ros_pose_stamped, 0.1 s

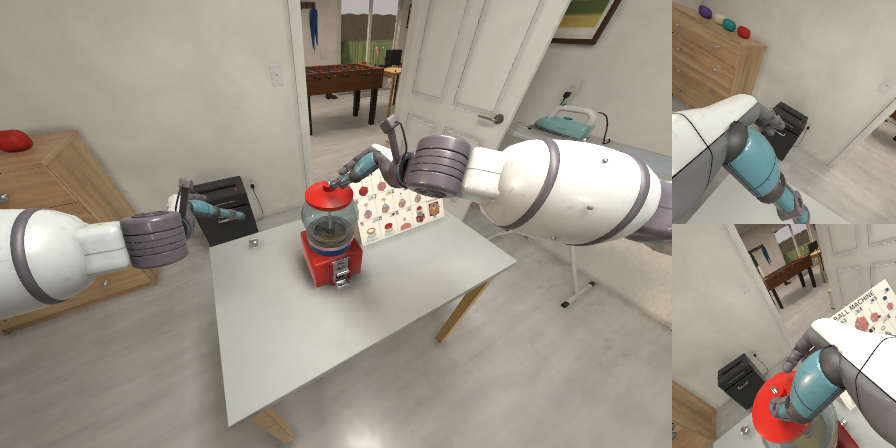R 726 -12 1097, 24 79 -57, 95 -30 -2, 27, tips 21 25 153, 22 92 155, 9 54 93. L 721 328 999, 74 -35 -57, -43 -91 0, 119, tips 22 14 152, 34 -130 153, 9 -131 154. Base. Head 0 41. Camera 227 0 1379, 75 0 -66, 0 -100 0
right_pose: {position: {x: 0.7255, y: -0.0120, z: 1.0970}, orientation: {x: -0.717, y: -0.519, z: -0.371, w: 0.282}}
right_gripper: {position: 0.0275}
right_thumb: {thumb_x: 0.0213, thumb_y: 0.0251, thumb_z: 0.1532}
right_index: {index_x: 0.0219, index_y: 0.0917, index_z: 0.1548}
right_middle: {middle_x: 0.0087, middle_y: 0.0542, middle_z: 0.0925}
left_pose: {position: {x: 0.7207, y: 0.3278, z: 0.9991}, orientation: {x: 0.865, y: -0.193, z: 0.451, w: 0.100}}
left_gripper: {position: 0.1190}
left_thumb: {thumb_x: 0.0217, thumb_y: 0.0140, thumb_z: 0.1517}
left_index: {index_x: 0.0337, index_y: -0.1296, index_z: 0.1534}
left_middle: {middle_x: 0.0091, middle_y: -0.1305, middle_z: 0.1543}
base: {forward: 0.0000, left: 0.0000, turn_left: 0.000}
head: {pan: 0.002, tilt: 0.722}

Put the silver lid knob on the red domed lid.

right_pose: {position: {x: 0.7230, y: -0.0232, z: 1.1059}, orientation: {x: -0.726, y: -0.506, z: -0.376, w: 0.275}}
right_gripper: {position: 0.0278}
right_thumb: {thumb_x: 0.0212, thumb_y: 0.0249, thumb_z: 0.1532}
right_index: {index_x: 0.0222, index_y: 0.0919, index_z: 0.1547}
right_middle: {middle_x: 0.0087, middle_y: 0.0551, middle_z: 0.0919}
left_pose: {position: {x: 0.7264, y: 0.3278, z: 0.9947}, orientation: {x: 0.869, y: -0.206, z: 0.440, w: 0.095}}
left_gripper: {position: 0.1167}
left_thumb: {thumb_x: 0.0217, thumb_y: 0.0060, thumb_z: 0.1527}
left_index: {index_x: 0.0337, index_y: -0.1226, index_z: 0.1544}
left_middle: {middle_x: 0.0091, middle_y: -0.1275, middle_z: 0.1543}
head: {pan: 0.003, tilt: 0.722}
